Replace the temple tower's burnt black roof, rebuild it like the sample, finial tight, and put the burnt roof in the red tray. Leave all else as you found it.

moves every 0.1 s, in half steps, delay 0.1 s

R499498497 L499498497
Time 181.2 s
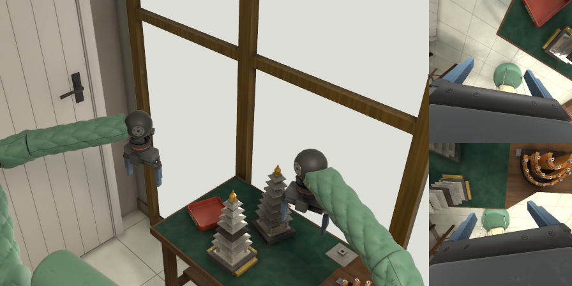C534 R562756518500600500586500448110e599719399 L440763585500600500586500449110e317729561

R499494497 L499494497
R499486497e501492512 L499486497e511490506
R499474497e501480512 L499474497e511478506
R499462497e501466512 L499462497e511466506
R499454497e501460512 L499454497e511460506
R499444497e498454512 L501444498e512454507
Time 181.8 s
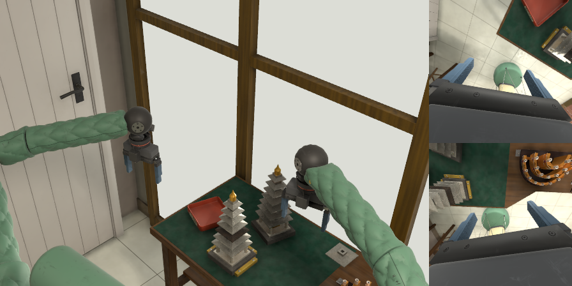C534 R562751518500600500586500448110e599715399 L440759585500600500586500449110e317725561

R499444497e498456512 L499442497e513454505
R499448497e500458513 L499446497e511456506
R499454497e500460513 L499452497e511458506
R499454497e500460513 L501454498e511458506
R499456497e500462513 L501458498e511460506
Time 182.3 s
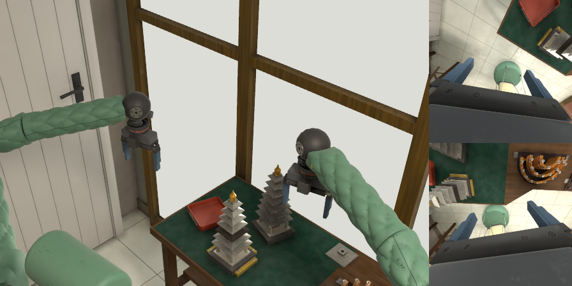C534 R562738518500600500586500448110e599703399 L440746585500600500586500449110e317713561

R500454500e500460513 L499454497e511460506
R499458497e500460513 L499456497e510462507
R499454497e501460512 L499454497e511458506
R499456497e501460512 L499456497e511458506
R499454497e500460513 L499454497e511458506
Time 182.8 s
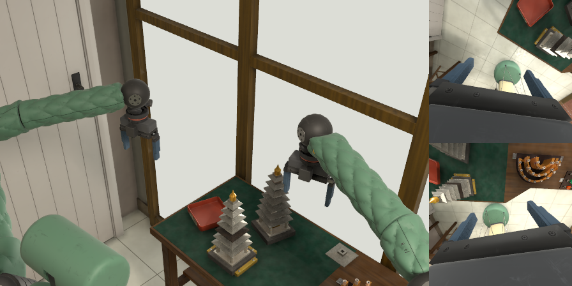C534 R562727518500600500586500448110e599692398 L440735585500600500586500449110e317702561

R499456497e500460513 L499456497e511460506
R499454497e500460513 L499454497e511460506
R499458497e500462513 L499458497e511460506
R499458497e500462513 L499458497e512462507
R499458497e500462513 L499456497e512460507
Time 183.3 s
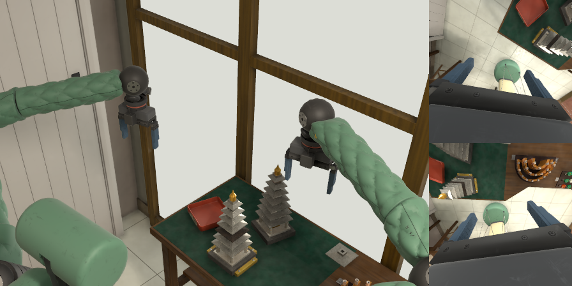C534 R562717518500600500586500448110e599681398 L440724585500600500586500449110e317691561

R499456497e500462513 L499456497e512460507
R499458497e500462513 L499458497e512462507
R499464497e501464514 L499464497e510464507
R499476497e502472513 L499474497e510470507
R499488497
